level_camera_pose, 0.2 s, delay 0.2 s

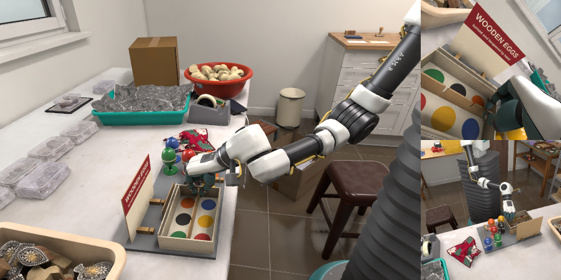R -42 483 526, -12 98 14, -96 -15 23, 0, tips 15 37 124, 17 57 126, 6 45 63, -10 43 56, -22 42 51. Base. Camera 546, -1 52 85, 100 2 0
R490621381488598514404485523000t500500500i500500500m500500500r500500500l500500500 B500500500

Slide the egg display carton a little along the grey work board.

R498612369487599506404486525007t500494500i499505500m500498507r500498507l500498506
